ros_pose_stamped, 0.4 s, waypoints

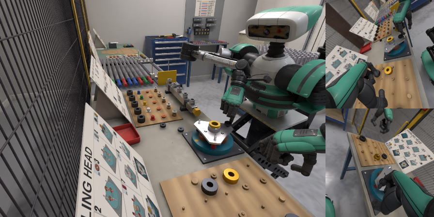R 311 89 86, 0 0 -100, 76 65 0, 22, tips 15 18 124, 16 67 124, 6 44 74, -10 40 66, -21 39 59. L 415 390 143, 0 0 -100, -50 86 0, 23, tips 16 -20 106, 17 -73 107, 6 -44 74, -10 -40 67, -22 -39 60. Base. Camera 805 591 480, -29 -83 -48, -95 32 1
right_pose: {position: {x: 0.3112, y: 0.0888, z: 0.0860}, orientation: {x: 0.419, y: 0.908, z: 0.001, w: 0.002}}
right_gripper: {position: 0.0222}
right_thumb: {thumb_x: 0.0148, thumb_y: 0.0179, thumb_z: 0.1239}
right_index: {index_x: 0.0163, index_y: 0.0666, index_z: 0.1240}
right_middle: {middle_x: 0.0058, middle_y: 0.0435, middle_z: 0.0739}
right_ring: {ring_x: -0.0100, ring_y: 0.0398, ring_z: 0.0658}
right_little: {little_x: -0.0210, little_y: 0.0389, little_z: 0.0595}
left_pose: {position: {x: 0.4151, y: 0.3899, z: 0.1432}, orientation: {x: 0.260, y: -0.966, z: 0.000, w: 0.000}}
left_gripper: {position: 0.0234}
left_thumb: {thumb_x: 0.0163, thumb_y: -0.0202, thumb_z: 0.1060}
left_index: {index_x: 0.0168, index_y: -0.0734, index_z: 0.1070}
left_middle: {middle_x: 0.0062, middle_y: -0.0439, middle_z: 0.0743}
left_ring: {ring_x: -0.0097, ring_y: -0.0404, ring_z: 0.0666}
left_little: {little_x: -0.0217, little_y: -0.0394, little_z: 0.0600}
base: {forward: 0.0000, left: 0.0000, turn_left: 0.000}

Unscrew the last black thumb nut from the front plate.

right_pose: {position: {x: 0.3301, y: 0.0776, z: 0.0858}, orientation: {x: 0.420, y: 0.908, z: 0.000, w: 0.002}}
right_gripper: {position: 0.0301}
right_thumb: {thumb_x: 0.0148, thumb_y: 0.0177, thumb_z: 0.1239}
right_index: {index_x: 0.0141, index_y: 0.0826, index_z: 0.1256}
right_middle: {middle_x: 0.0058, middle_y: 0.0443, middle_z: 0.0732}
right_ring: {ring_x: -0.0100, ring_y: 0.0399, ring_z: 0.0658}
right_little: {little_x: -0.0211, little_y: 0.0394, little_z: 0.0591}
left_pose: {position: {x: 0.4156, y: 0.3895, z: 0.1432}, orientation: {x: 0.260, y: -0.966, z: 0.000, w: 0.000}}
left_gripper: {position: 0.0235}
left_thumb: {thumb_x: 0.0163, thumb_y: -0.0201, thumb_z: 0.1060}
left_index: {index_x: 0.0168, index_y: -0.0735, index_z: 0.1071}
left_middle: {middle_x: 0.0062, middle_y: -0.0439, middle_z: 0.0737}
left_little: {little_x: -0.0215, little_y: -0.0394, little_z: 0.0601}
base: {forward: -0.0002, left: -0.0001, turn_left: 0.000}
